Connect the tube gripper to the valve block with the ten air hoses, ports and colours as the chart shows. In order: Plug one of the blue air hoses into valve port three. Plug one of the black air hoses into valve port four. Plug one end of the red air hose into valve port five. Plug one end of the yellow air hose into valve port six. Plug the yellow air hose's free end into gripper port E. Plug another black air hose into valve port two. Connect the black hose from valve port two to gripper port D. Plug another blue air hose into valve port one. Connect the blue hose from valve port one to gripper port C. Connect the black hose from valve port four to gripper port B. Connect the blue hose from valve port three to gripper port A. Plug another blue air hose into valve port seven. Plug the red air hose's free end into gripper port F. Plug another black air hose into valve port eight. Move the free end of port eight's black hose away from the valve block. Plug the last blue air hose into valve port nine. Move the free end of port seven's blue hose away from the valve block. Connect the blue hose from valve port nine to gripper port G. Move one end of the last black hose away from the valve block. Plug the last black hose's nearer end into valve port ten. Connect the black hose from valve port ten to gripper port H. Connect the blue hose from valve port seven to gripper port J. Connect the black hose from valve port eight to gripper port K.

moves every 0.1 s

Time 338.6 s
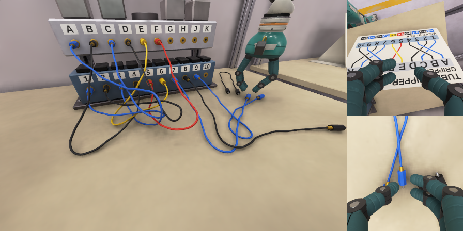C535 R563539342500600500419500559018t500482646i512516647m488516647e610451291 L383460222500600500400500494026t500522646i512479647m488479647e385437155 E480535

R501488501
Rm500502500
hold
hold
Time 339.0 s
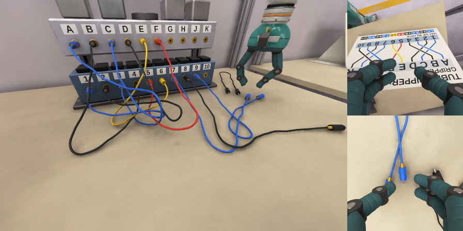C535 R563536342500600500419500559027t500477646i512521647m488521647e611450291 L383460222500600500400500494026t500522646i512479647m488479647e385437155 E480535

R500506499
R500513497499499500500t500501500i500499500
R500520496499498501500t500505499i500496499m500497499
R500524497500498501500t500503500i500497500m500497500
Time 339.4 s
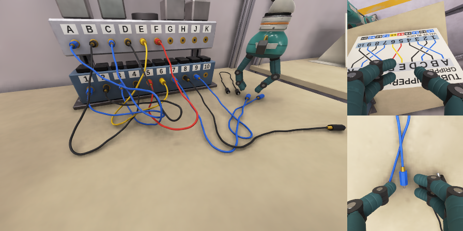C535 R563541341500600499418500557025t500479645i512520647m488521646e611452292 L383460222500600500400500494026t500522646i512479647m488479647e385437155 E480535

R500521498t500505498i500495499m500496499
R500515499t500501500i500499500m500498500
R500507500
Rt500498501i500497500m500498501
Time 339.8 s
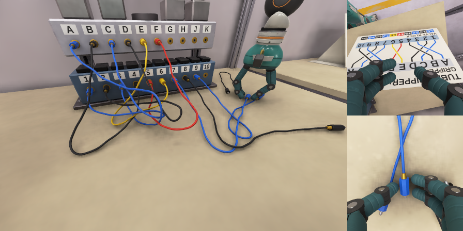C535 R563547341500600500418500557019t500482644i512517646m488518646e610455293 L383460222500600500400500494026t500522646i512479647m488479647e385437155 E480535

Ri500496500m500496500
Ri500496500m500496500
Rt500498501i500496500m500495500
Ri500496500m500496500
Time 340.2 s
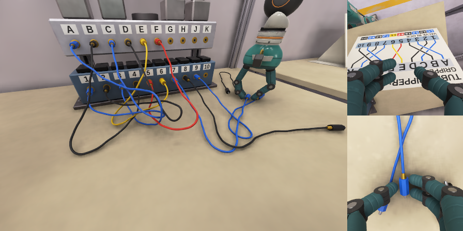C535 R563547341500600500418500557016t500481645i512513646m488514646e610455293 L383461222500600500400500494026t500522646i512479647m488479647e385437155 E480535

Ri500496500m500496500
Ri500495500m500495500
Ri500495500
Ri500495500m500495500
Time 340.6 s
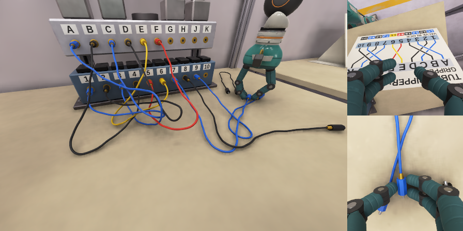C535 R563547341500600500418500557012t500480645i512509647m488509647e610455293 L383460222500600500400500494026t500522646i512479647m488479647e385437155 E480535

R501505499t500502500i500497499m500497499
Rt500510497i500492496m500492496
Rt500518494i500487494m500487494
Rt500519493i500486493m500486493
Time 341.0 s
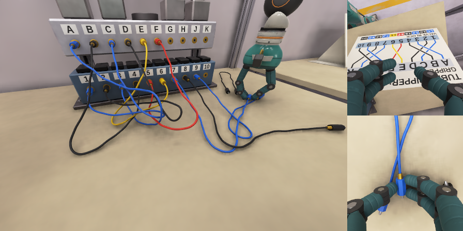C535 R563547341500600500418500557009t500481644i512507646m488507646e610455293 L383460222500600500400500494026t500522646i512479647m488479647e385437155 E480535

hold
hold
Rm500487494
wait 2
R499504500
R498504501
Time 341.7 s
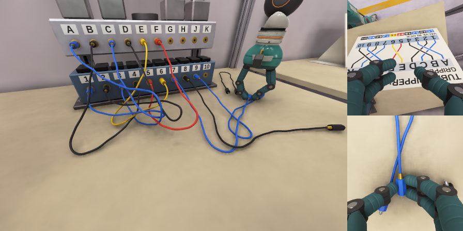C535 R563547341500600499418500557008t500482644i512507646m488507646e610455293 L383460222500600500400500494026t500522646i512479647m488479647e385437155 E480535

R495504503
R492504505i500487494
Rt500514495i500493496m500493496
R498505501t500506499i500503499m500503499
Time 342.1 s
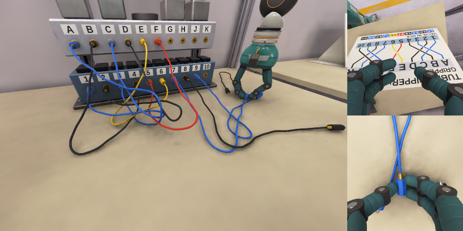C535 R561547342500600499418501557008t500481644i512507646m488507646e608456294 L383460222500600500400500494026t500522646i512479647m488479647e385437155 E480535

R501506499t500500501i500510501m500510501
R502507499i500498500m500499500
R501508499t500507498i500490498m500491498
R501509499t500514495i500484495m500484495
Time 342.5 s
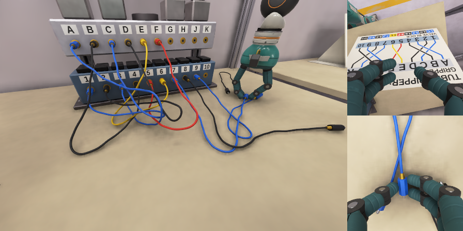C535 R561547342500600500418500557010t500482644i512509646m488510646e609456294 L383460222500600500400500494026t500522646i512479647m488479647e385437155 E480535

Rt500516493i500485493m500485494
Rm500486494
Rt500516493i500486494
hold
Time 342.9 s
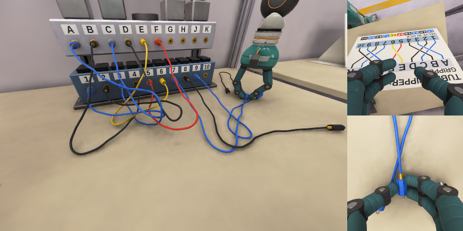C535 R561547342500600500418500557008t500482644i512507646m488508646e609456294 L383461222500600500400500494026t500522646i512479647m488479647e385437155 E480535

hold
R501507499
R501505499
R501501499
R501498499
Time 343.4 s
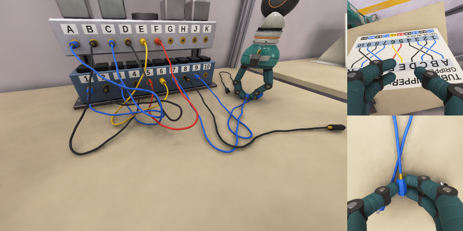C535 R562547341500600499418500557008t500482644i512507646m488508646e609455293 L383460222500600500400500494026t500522646i512479647m488479647e385437155 E480535

R501497499e500495499
Rt500514495i500488495m500489495
Rt500511497i500491496m500491496
hold
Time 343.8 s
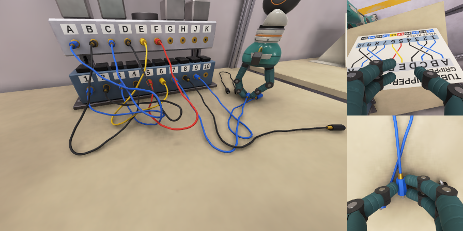C535 R562546341499600500418500557009t500482644i512507646m488508646e609454293 L383460222500600500400500494026t500522646i512479647m488479647e385437155 E480535

hold
Ri500490496
R500501500
R501497500
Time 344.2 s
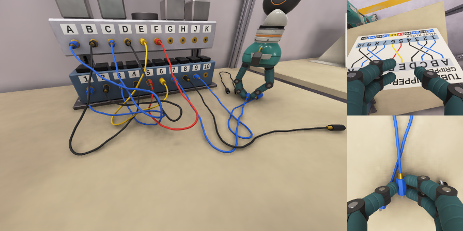C535 R562546341499600500418500557009t500481645i512507646m488508646e609454293 L383460222500600500400500494026t500522646i512479647m488479647e385437155 E480535

R502490499
R508487495500503500500
R518492491500508500500
R528497487500514500500
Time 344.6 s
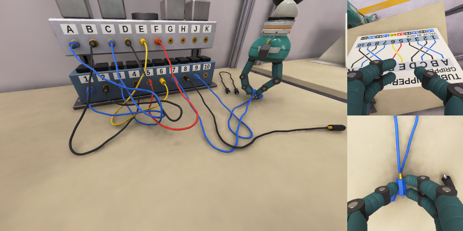C535 R566542339499600500421500561009t500481645i512507646m488508646e613452290 L383460222500600500400500494026t500522646i512479647m488479647e385437155 E480535

R535500483500518499500
R538502481500520499500
R538503481500520500500
R533505483500515500500
